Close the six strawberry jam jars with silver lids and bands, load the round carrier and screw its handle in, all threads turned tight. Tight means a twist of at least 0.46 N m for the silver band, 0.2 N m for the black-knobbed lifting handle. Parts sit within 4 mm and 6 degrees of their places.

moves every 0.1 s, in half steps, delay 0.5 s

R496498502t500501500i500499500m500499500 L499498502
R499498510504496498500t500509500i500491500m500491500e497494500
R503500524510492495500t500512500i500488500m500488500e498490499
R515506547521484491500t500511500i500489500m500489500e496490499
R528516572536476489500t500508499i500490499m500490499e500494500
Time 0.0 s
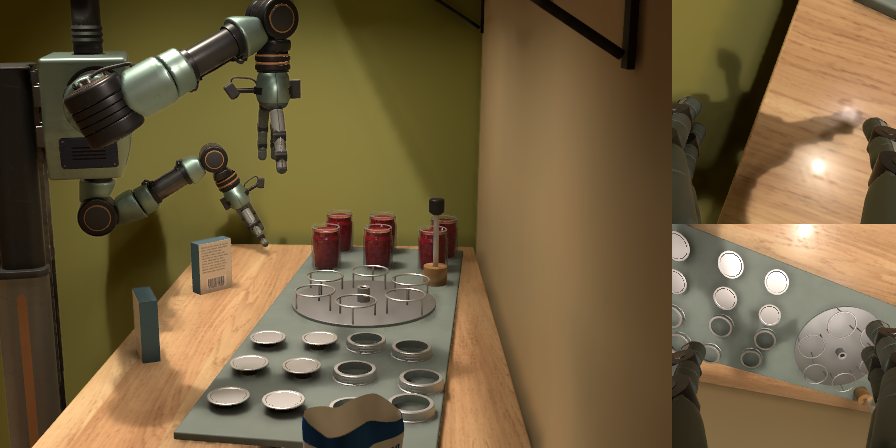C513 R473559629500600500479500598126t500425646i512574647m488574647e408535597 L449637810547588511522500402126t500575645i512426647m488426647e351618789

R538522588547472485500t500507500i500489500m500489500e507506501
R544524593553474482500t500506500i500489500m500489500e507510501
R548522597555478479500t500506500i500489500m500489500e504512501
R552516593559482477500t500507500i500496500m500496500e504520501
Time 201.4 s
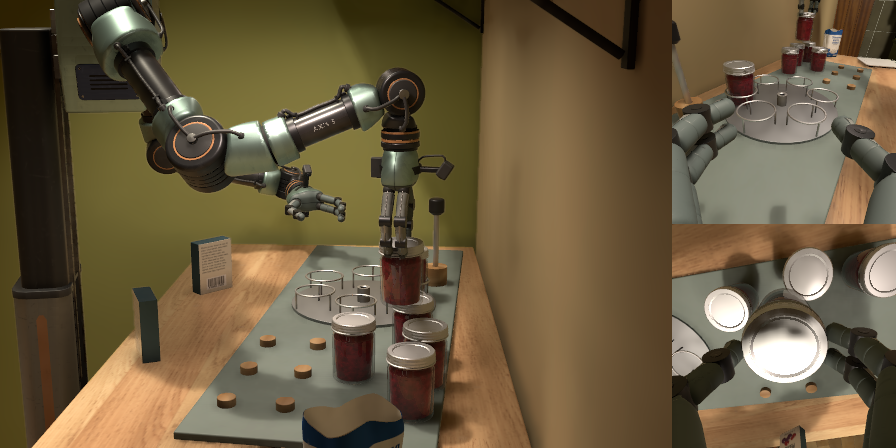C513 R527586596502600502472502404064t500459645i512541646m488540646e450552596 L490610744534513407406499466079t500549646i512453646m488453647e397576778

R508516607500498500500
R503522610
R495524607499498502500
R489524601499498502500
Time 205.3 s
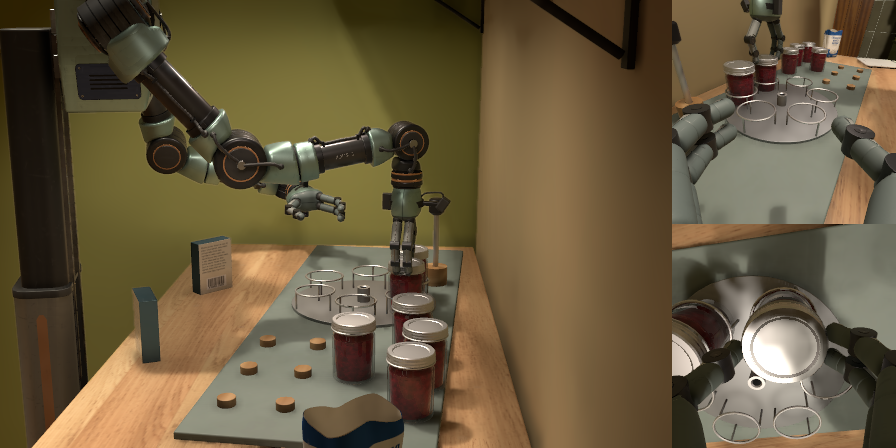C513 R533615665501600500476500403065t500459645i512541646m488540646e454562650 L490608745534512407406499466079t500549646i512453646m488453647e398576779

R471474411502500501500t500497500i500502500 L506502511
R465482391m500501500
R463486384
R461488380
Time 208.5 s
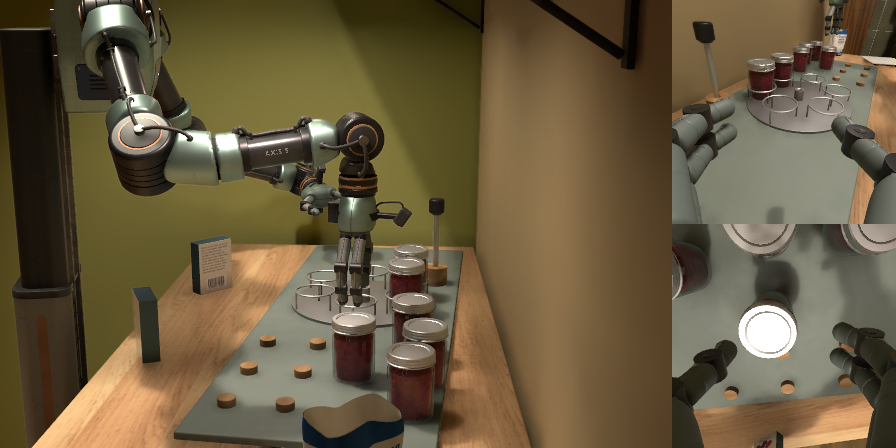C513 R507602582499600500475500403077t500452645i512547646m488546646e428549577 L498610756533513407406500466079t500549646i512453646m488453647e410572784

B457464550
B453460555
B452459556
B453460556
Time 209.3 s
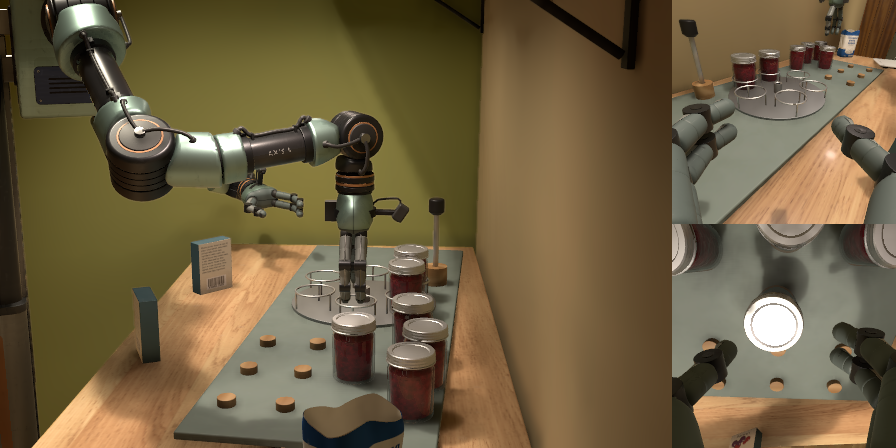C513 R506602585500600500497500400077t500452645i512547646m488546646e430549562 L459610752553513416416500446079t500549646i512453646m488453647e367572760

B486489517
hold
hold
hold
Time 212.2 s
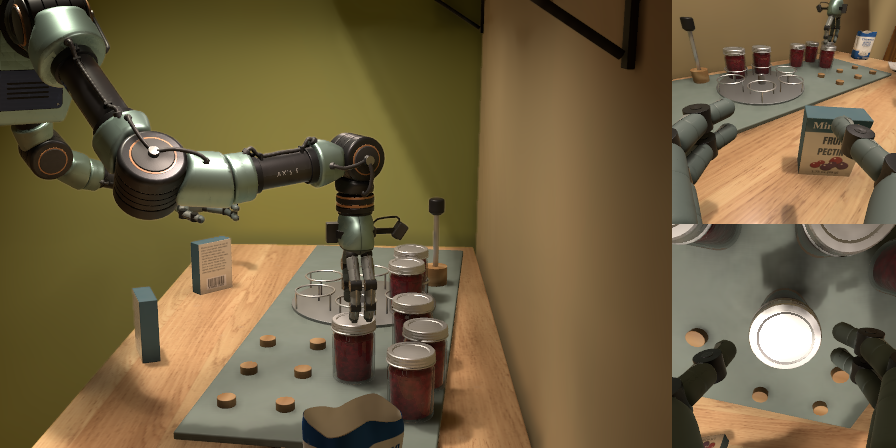C513 R506611588500600500518500402078t500451645i512547646m488547646e433553556 L431610744567513427426500433079t500549646i512453646m488453647e339572736

hold
hold
hold
Rt500505500i500494500m500495500
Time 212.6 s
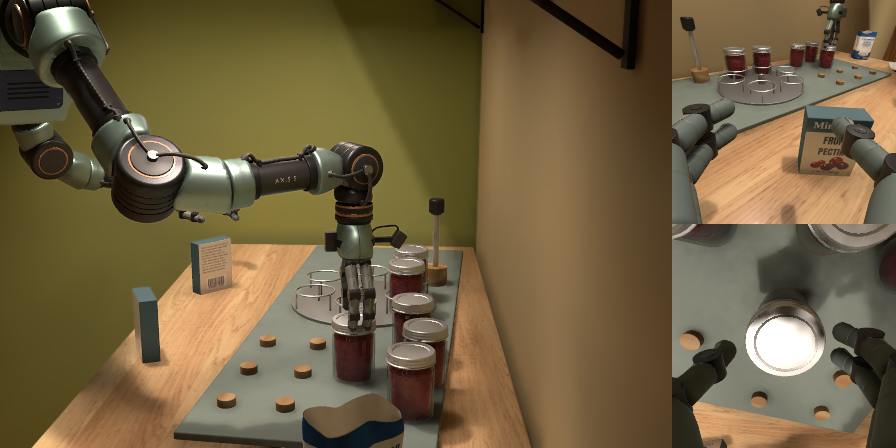C513 R506615588500600500518500402078t500451645i512547646m488547646e432555557 L431610744567513427426500433079t500549646i512453646m488453647e339572736

hold
Rm500495500
Rt500504500i500499500m500495500
Rt500505500i500501500m500495500
Rm500495500
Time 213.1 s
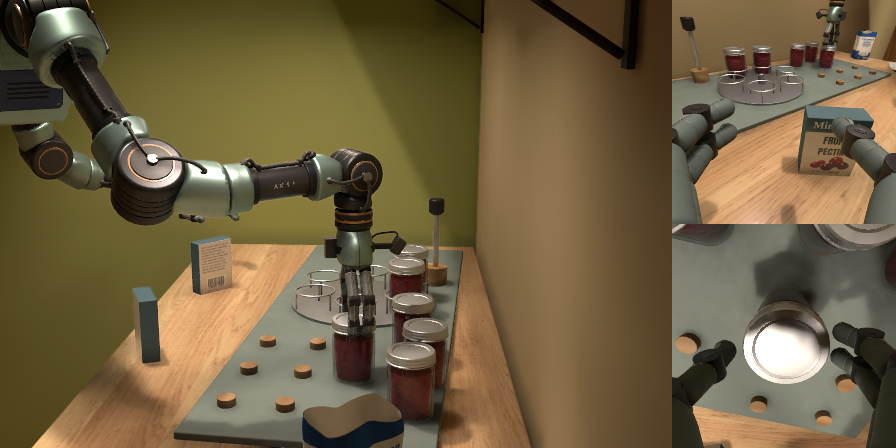C513 R506617588500600500518500402078t500451645i512547646m488547646e432555557 L431610744567513427426500433079t500549646i512453646m488453647e339572736

Rt500507500i500493500m500494500
Rt500515498i500486499m500488499
Rt500523496i500481498m500482498
Ri500483498
Rt500524495i500481497m500481497
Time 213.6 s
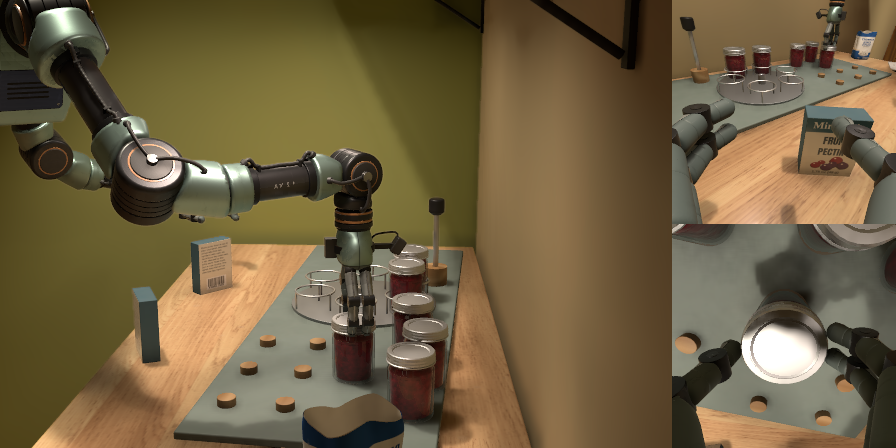C513 R506617588500600500518500402068t500457645i512543646m488541647e432555557 L431610744567513427426500433079t500549646i512453646m488453647e339572736

Rm500481497
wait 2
R497480500
R496462505
R496444526
R494436553
R492446583
R491466603
R490482616501500498500
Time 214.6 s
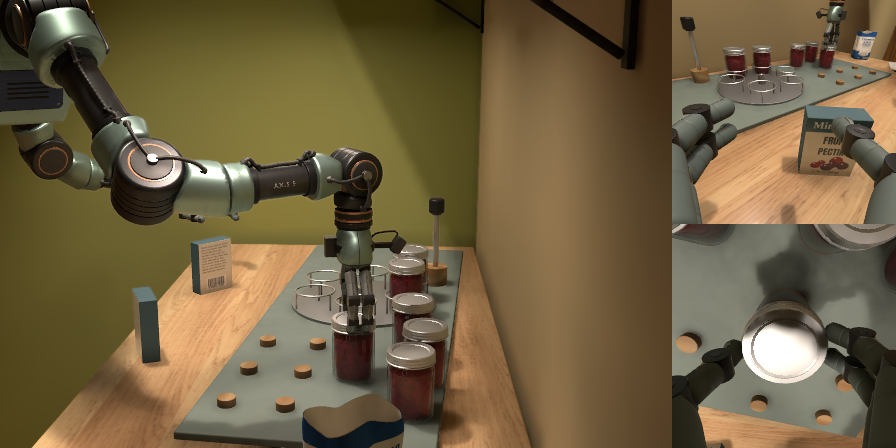C513 R506615588500600500518500402064t500459645i512540647m488540647e432555557 L431610744567513427426500433079t500549646i512453646m488453647e339572736

R489490617
R487492613
R485494609
R484496610
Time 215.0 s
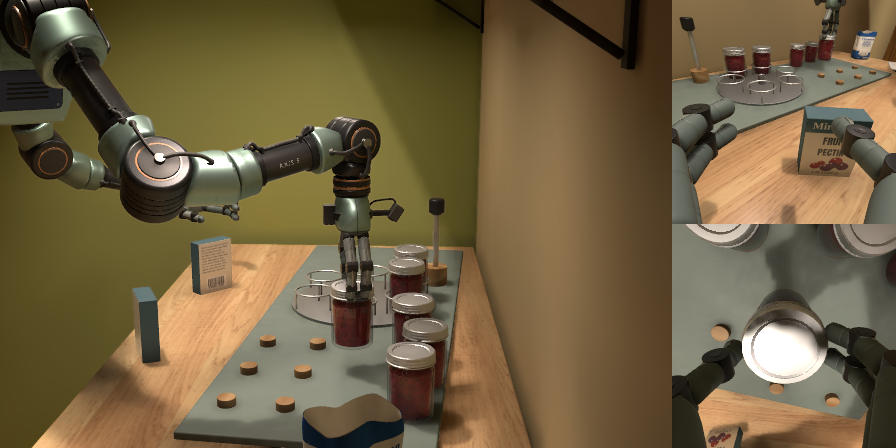C513 R505604598500600500518500402064t500459645i512540647m488540647e435556562 L431610744567513427426500433079t500549646i512453646m488453647e339572736

R486496612
R484494613
R483494612
R483494612
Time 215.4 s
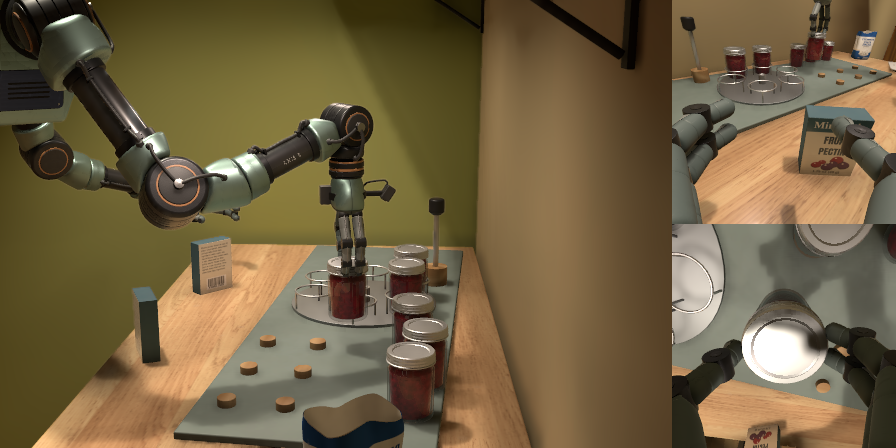C513 R503602623501600500518500402064t500459645i512540647m488540647e436565586 L431610744567513427426500433079t500549646i512453646m488453647e339572736

R481494611
R480494612
R478494611
R482496603
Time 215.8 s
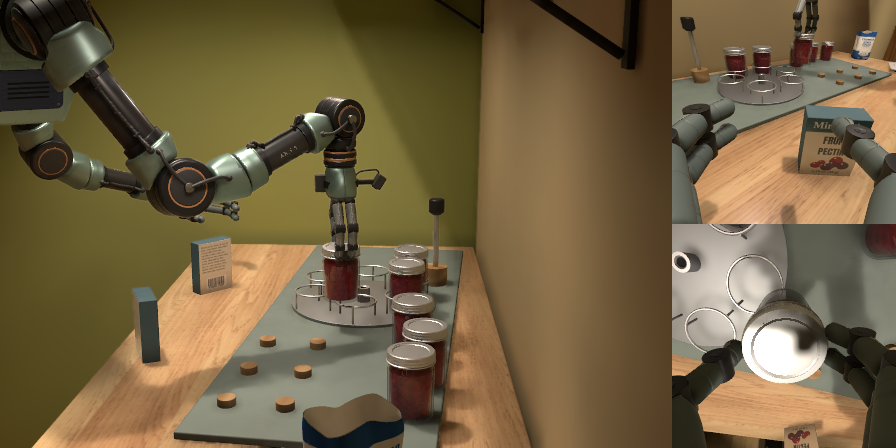C513 R501602648500600500518500402064t500459645i512540647m488540647e434567611 L431610744567513427426500433079t500549646i512453646m488453647e339572736

R484498592
R486500575
R487502555
R491504532
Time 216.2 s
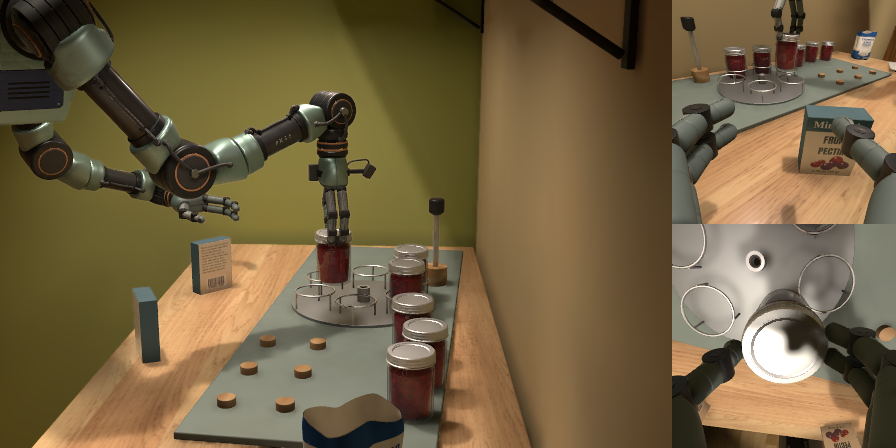C513 R497601673500600500518500402064t500459645i512540647m488540647e431561631 L431610745567513427426500433079t500549646i512453646m488453647e338572736

R495506515
R497502503502498501500
hold
R498498496
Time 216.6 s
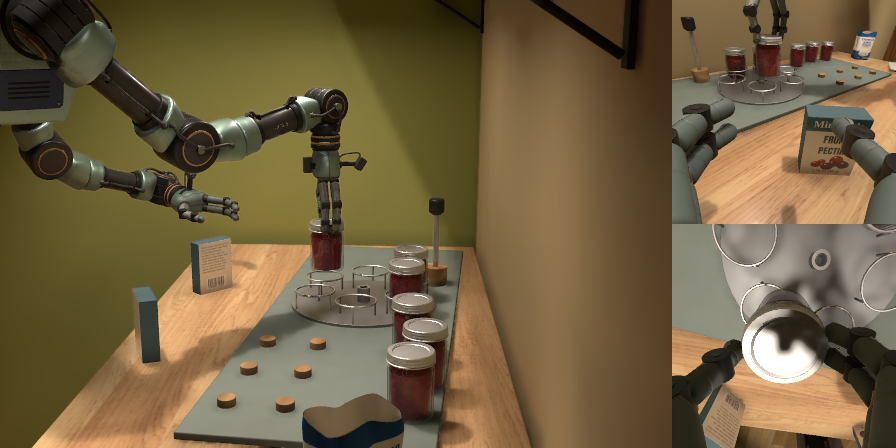C513 R493601696500600500518500402064t500459645i512540647m488540647e432551646 L431610745567512427426500433079t500549646i512453646m488453647e338572736

hold
hold
hold
R500496494
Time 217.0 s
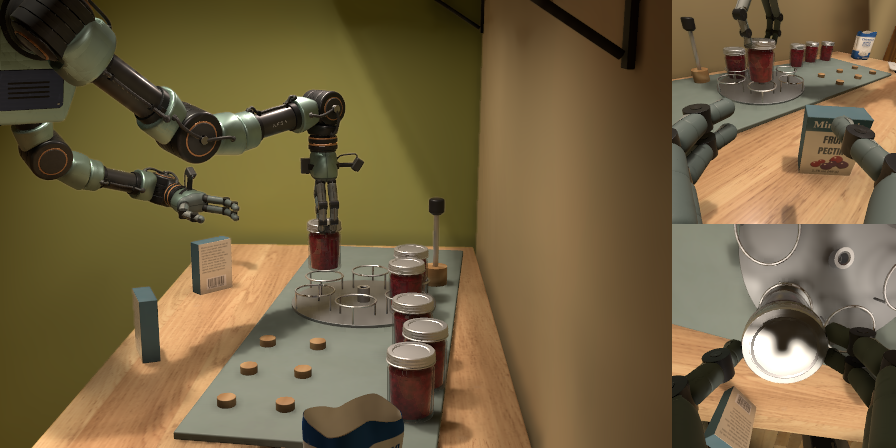C513 R493603700500600500519500402064t500459645i512540647m488540647e432549647 L431610745567512427426500433079t500549646i512453646m488453647e338572736

R501496493
hold
hold
hold
R497508497
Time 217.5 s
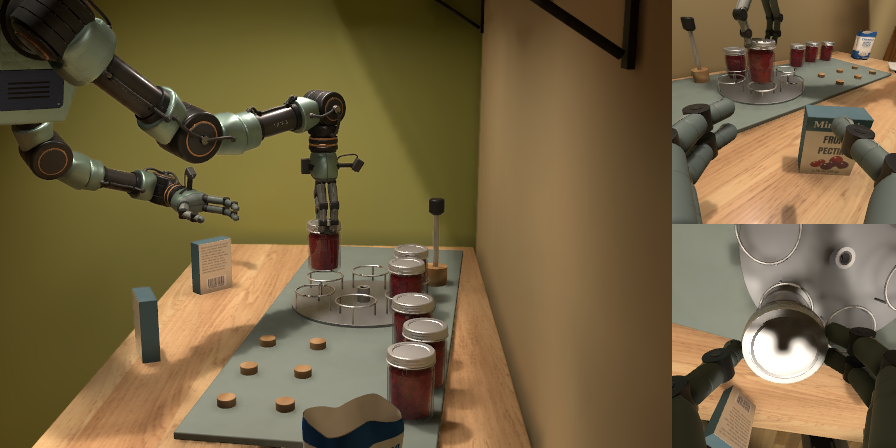C513 R493603700500600500519500402064t500459645i512540647m488540647e432549647 L431610745567513427426500433079t500549646i512453646m488453647e338572736

R495520496498500499500
R495530496
R497534497
R498534496
R498532496
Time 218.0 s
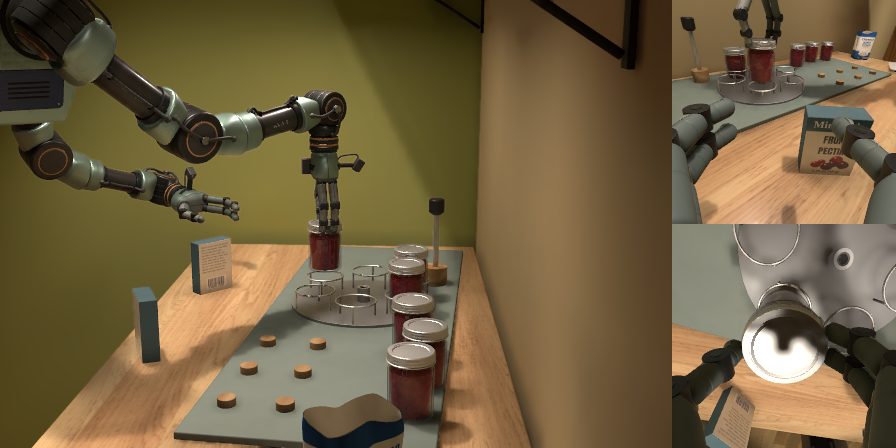C513 R493603699500600500519500402064t500459645i512540647m488540647e432550647 L431610745567513427426500433079t500549646i512453646m488453647e338572736

R498524496
R498512496
R498502496
hold
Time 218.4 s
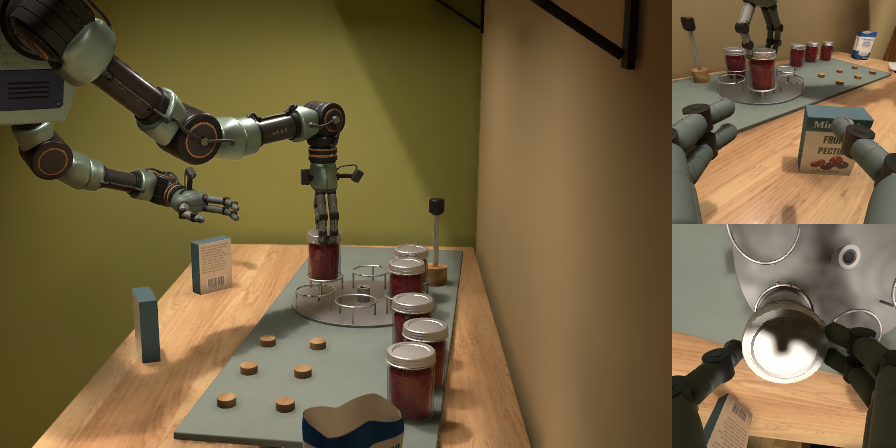C513 R492610699500600499519499402064t500459645i512540647m488540647e432550646 L431610745567513427426500433079t500549646i512453646m488453647e338572736

hold
hold
R500502497500498500500t500512498i500490499m500490499
R500500497500496500500t500499500i500499500m500499500
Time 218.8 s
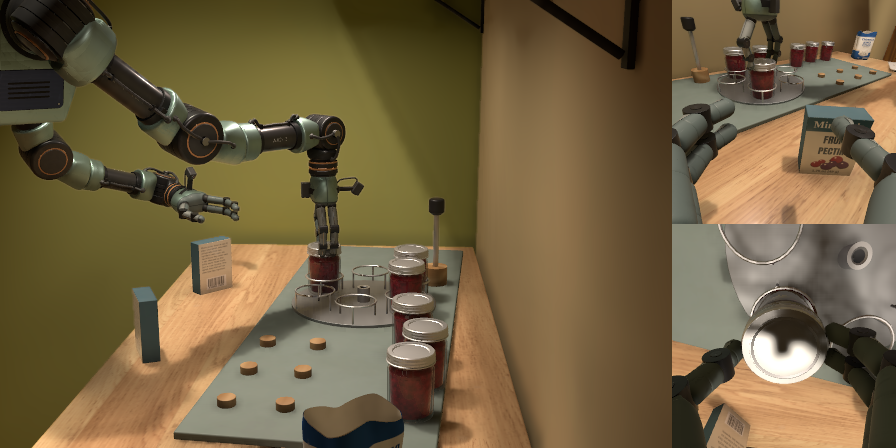C513 R493615699500600500519500402064t500459645i512540647m488540647e433550646 L431610745567513427426500433079t500549646i512453646m488453647e338572736

R498492496500498500500t500499500i500501500m500501500
R497480495500502500500t500498500i500503500m500503500
R500468487t500498500i500504500m500504500
R506464471t500494500i500506500m500506500
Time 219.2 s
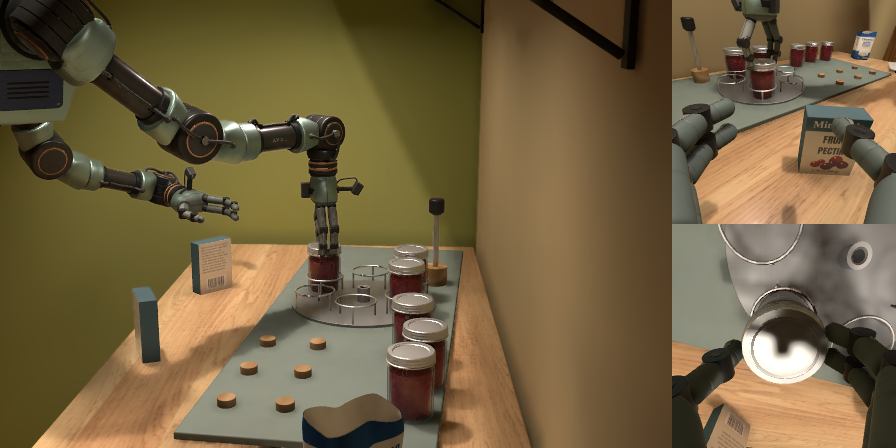C513 R493615699501600500519500402064t500459645i512540647m488540647e433550646 L431610745567513427426500433079t500549646i512453646m488453647e339572736

R516470442500496500500t500495500
R526478414502494501500i500503500
R533486394502494501500
R538490382
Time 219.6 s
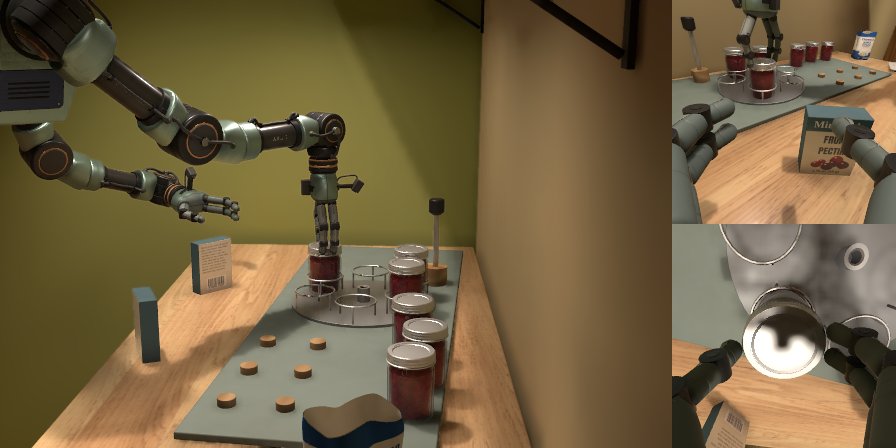C513 R493613699500600499519499402069t500456645i512542647m488542647e432550646 L431610745567513427426500433079t500549646i512453646m488453647e339572736

R538492379499496502500
R538494379499494502500
R537494381
R538494379500496500500
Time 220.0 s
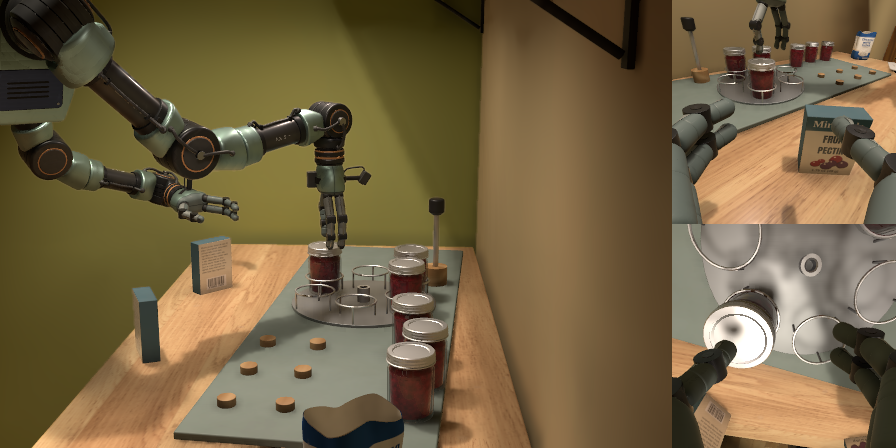C513 R497607685500600500522500402078t500452645i512547647m488547647e432556640 L430610745567512427426500433079t500549646i512453646m488453647e338572736

R538496382500494500500
R538498379
R537500384500496500500
R537498381500496500500
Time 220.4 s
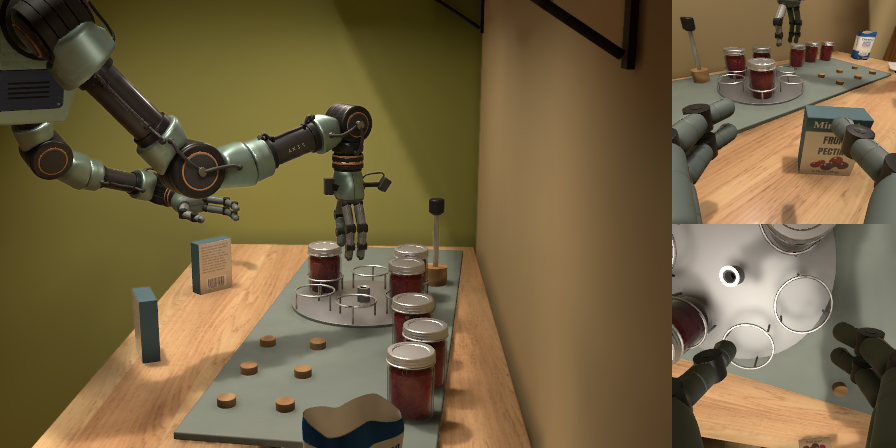C513 R507606656500600500526500403079t500451645i512547647m488547647e438562618 L431610745567513427426500433079t500549646i512453646m488453647e339572736

R537500381500496500500
R538500379500496500500
R537500384500496500500
R535502385498496499500
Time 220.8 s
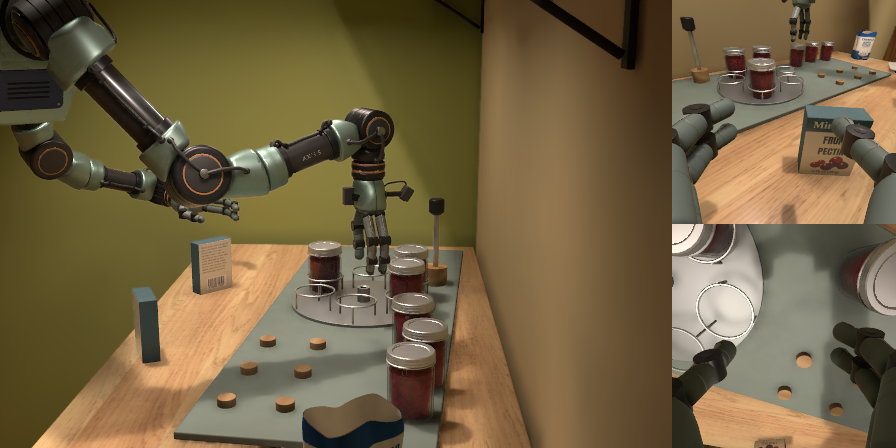C513 R515606630500600500529500404079t500451645i512547647m488547647e443561598 L431610744567513427426500433079t500549646i512453646m488453647e339572736

R532504393498494499500
R530506401
R525510419500496500500
R517514443501496498500
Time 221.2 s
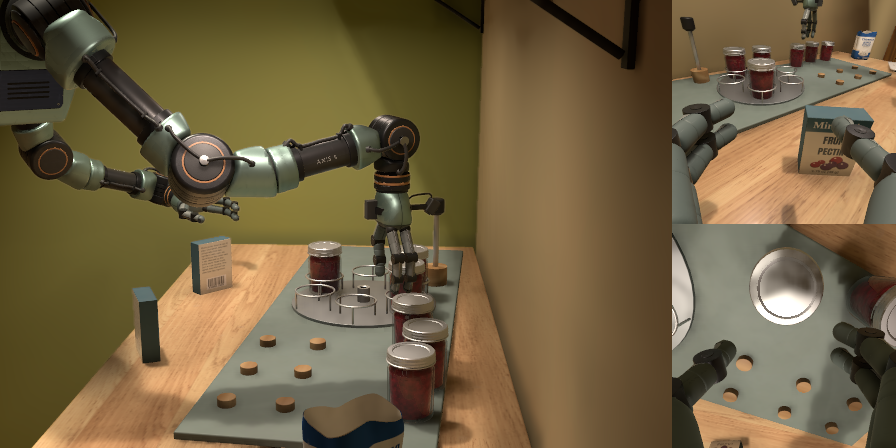C513 R524606604499600500532500405079t500451645i512547647m488547647e448554582 L431610744567513427426500433079t500549646i512453646m488453647e339572736

R509514465500496497500
R502510483498498499500
R497504495
hold
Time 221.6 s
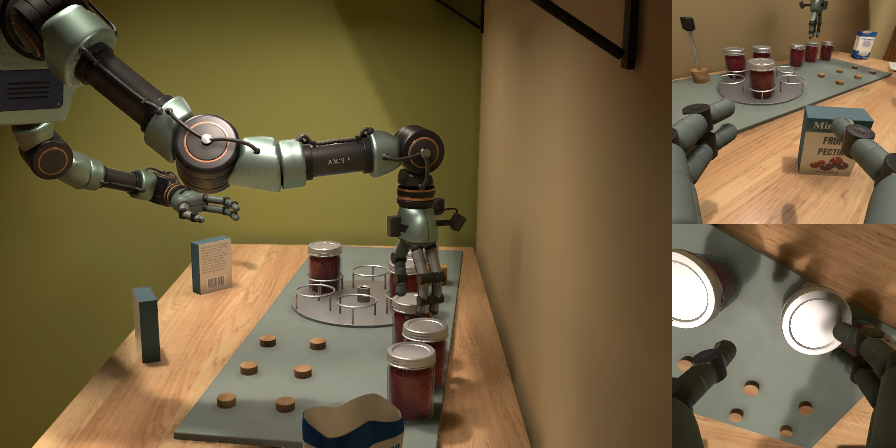C513 R531608583499600500535501406079t500451645i512547647m488547647e452547576 L431610744567513427426500433079t500549646i512453646m488453647e339572736

hold
hold
hold
hold
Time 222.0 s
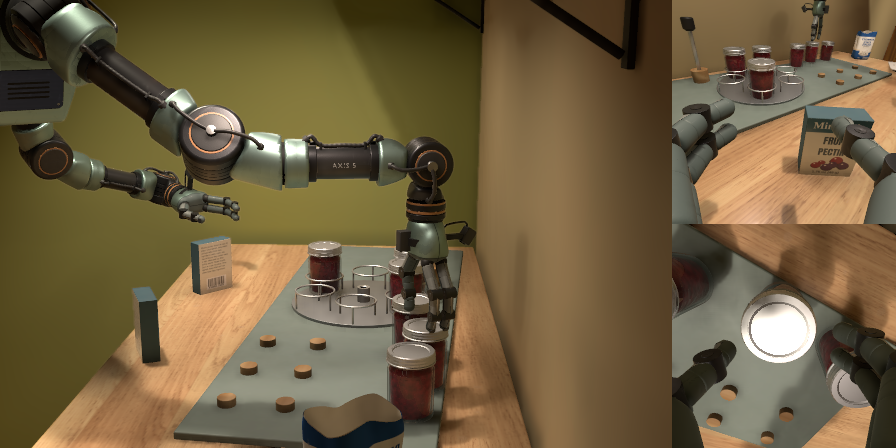C513 R533611578500600500537500407079t500451645i512547647m488547647e453545575 L431610744567513427426500433079t500549646i512453646m488453647e339572736

R497496503
R496496505
hold
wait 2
R500502503
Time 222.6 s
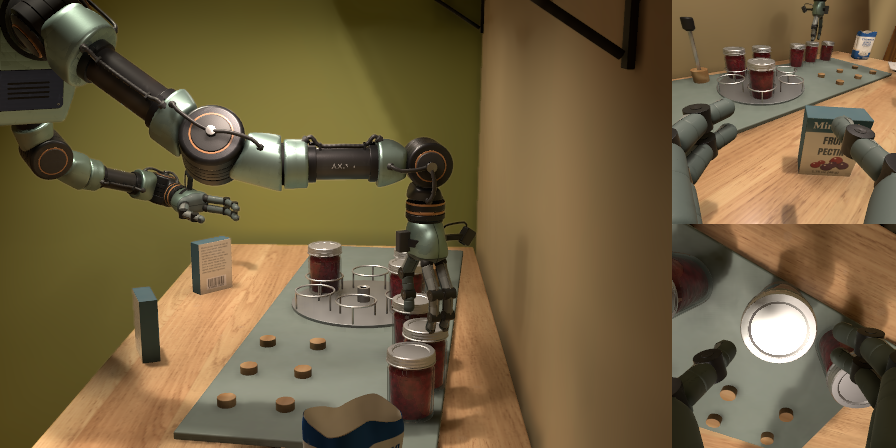C513 R532611578500600500537500407079t500451645i512547647m488547647e453545575 L431610744567513427426500433079t500549646i512453646m488453647e339572736

R502506507
R502514507
R500520506
R499518504
R497512500
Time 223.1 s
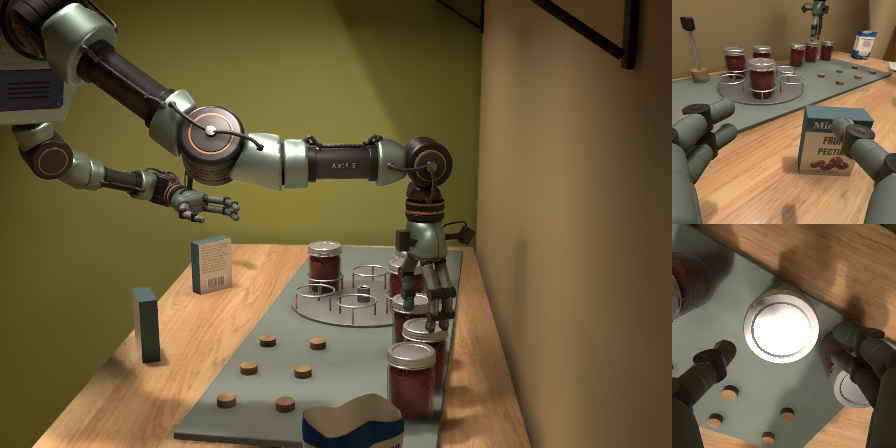C513 R533612579500600500537500407079t500451645i512547647m488547647e453545576 L431610744567513427426500433079t500549646i512453646m488453647e339572736

R496506499
R496500499
hold
hold
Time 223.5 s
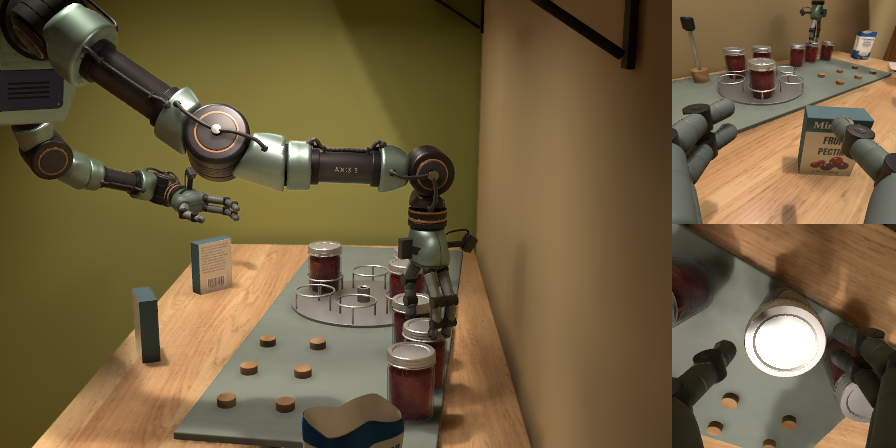C513 R533616580499600500537500407079t500451645i512547647m488547647e455545579 L431610744567513427426500433079t500549646i512453646m488453647e339572736

Rt500506500i500495500m500495500
R497496500
Ri500495500
Rt500505500i500495500m500495500
Rt500499500i500495500m500495500
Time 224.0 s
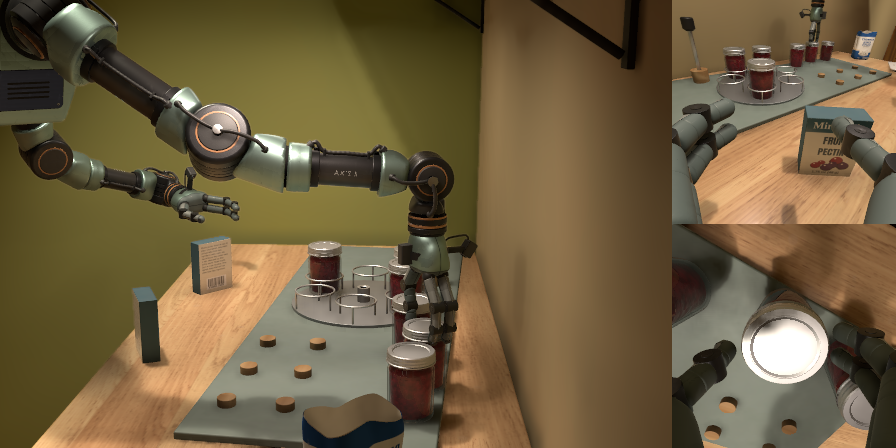C513 R533617580500600500537500407079t500451645i512547647m488547647e455545580 L431610744567513427426500433079t500549646i512453646m488453647e339572736

Rt500499500i500499500m500495500
Rt500505500i500497500m500497500
R496496502t500516498i500491499m500492499
Rt500524496i500484498m500486498
Rt500524495i500483497m500484497
Rt500524495i500480497m500481497
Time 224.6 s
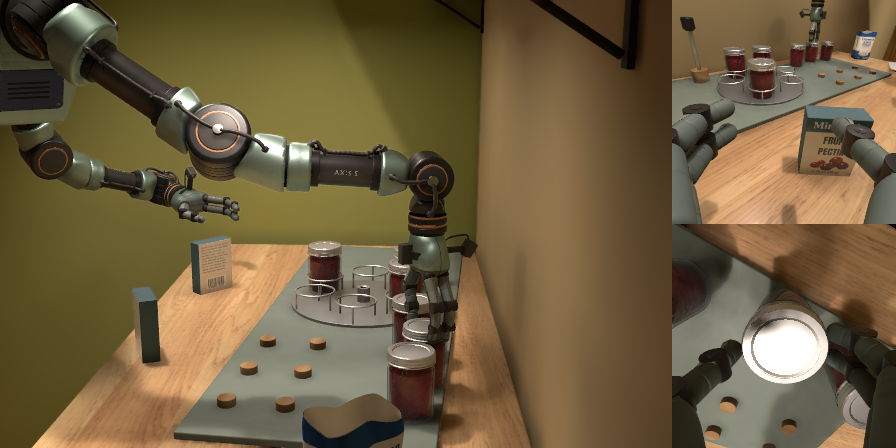C513 R534617580500600500537500407068t500457645i512542647m488542647e455545580 L431610744567513427426500433079t500549646i512453646m488453647e339572736

hold
hold
hold
R496482499
R493464502
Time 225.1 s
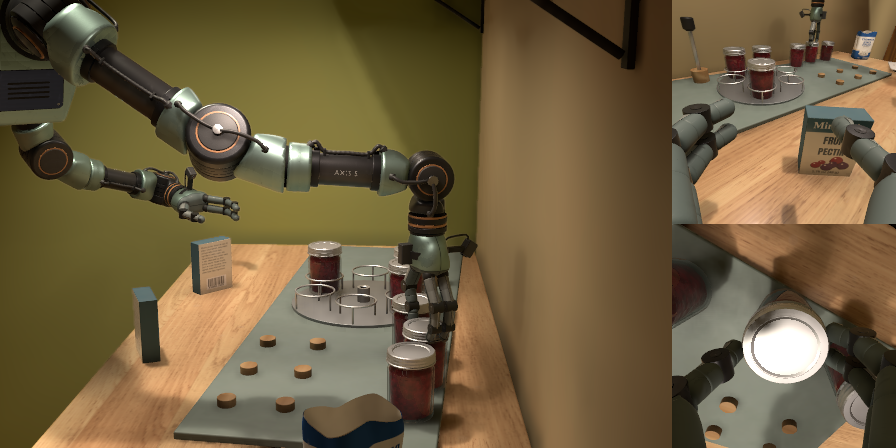C513 R533617580500600500537500407064t500459645i512540647m488540647e455545580 L431610744567513427426500433079t500549646i512453646m488453647e339572736

R484448513
R471438525
R451448542
R435462560
R429480576500500500500
R430488587
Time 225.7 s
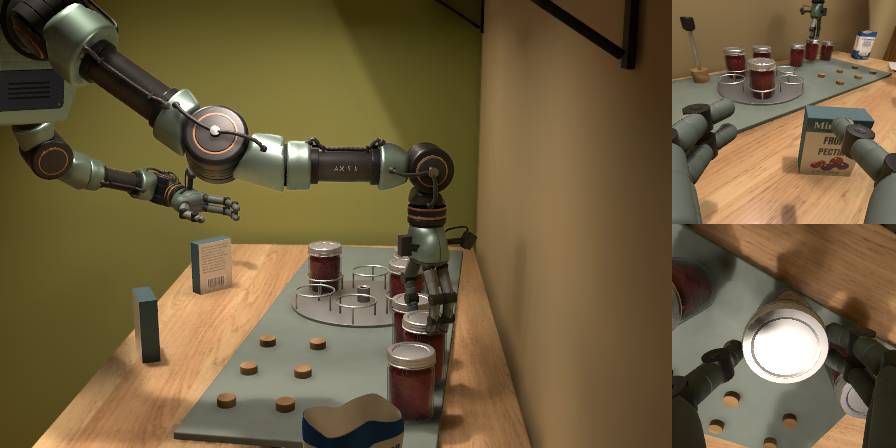C513 R532610581500600500537500407064t500459645i512540647m488540647e452546576 L431610744567513427426500433079t500549646i512453646m488453647e339572736

R436494596
R441496599
R448500600
R452502604501498498500
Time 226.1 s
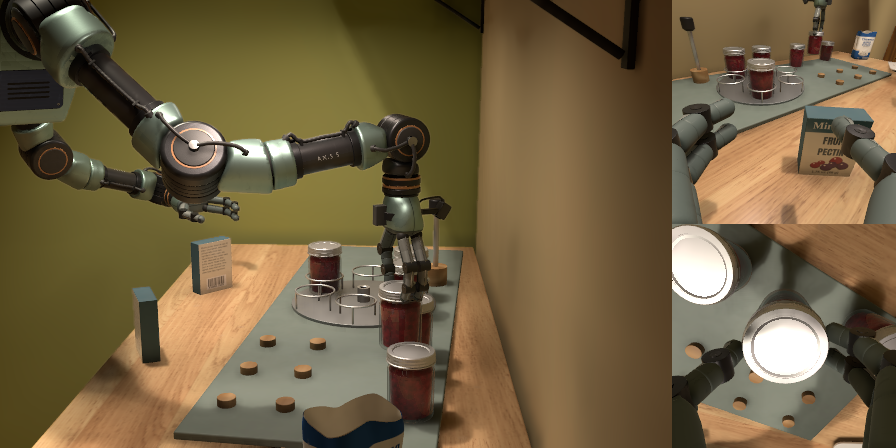C513 R520603593500600499537499407064t500459645i512540647m488540647e444553570 L431610744567513427426500433079t500549646i512453646m488453647e339572736

R458500604
R462498605
R465498608503500500500
R465498608
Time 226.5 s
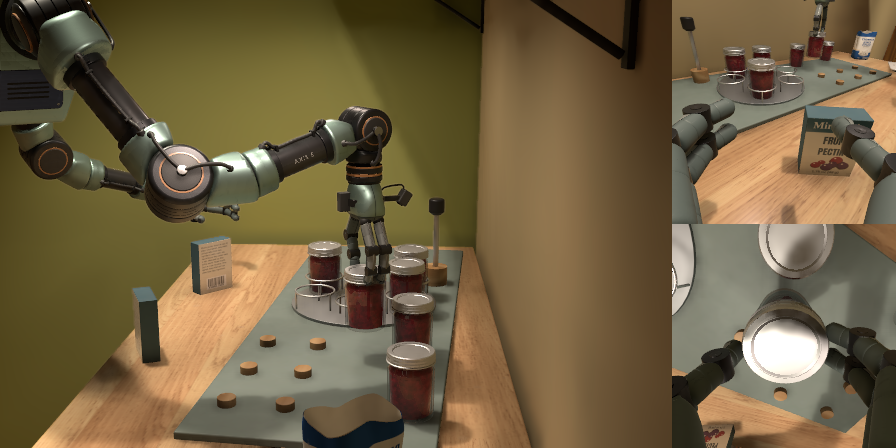C513 R509602611500600499537499407064t500459645i512540647m488540647e440560575 L431610744567513427426500433079t500549646i512453646m488453647e339572736

R464496606501498498500
R465492602
R466490595
R465488586499500502500
